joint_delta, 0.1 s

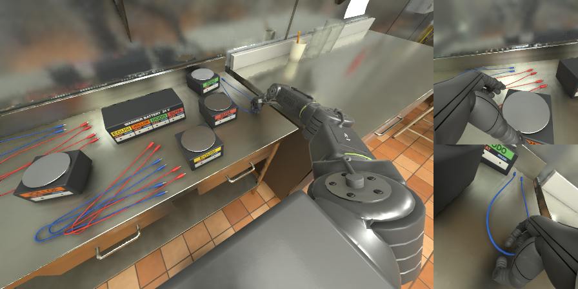R joints 52 57 -55 44 88 -41 -9, 594 -552 4, 3 13 -99, 97 -22 0, 10, tips 15 23 91, 15 55 92, 5 37 62, -8 34 55, -18 33 50. L joints 116 80 -119 103 85 -37 57, 561 360 211, 20 -50 -84, -94 -34 -3, 81, tips 13 10 103, 18 -89 104, 3 -90 105, -11 -90 102, -24 -88 86. Torso joints 791. Base. Head -30 51. Camera 119 -39 555, 54 -32 -78, -51 -86 0

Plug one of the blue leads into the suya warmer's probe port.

R498502480510482522551501t500500500m500500500r500500500l500500500 B500500500
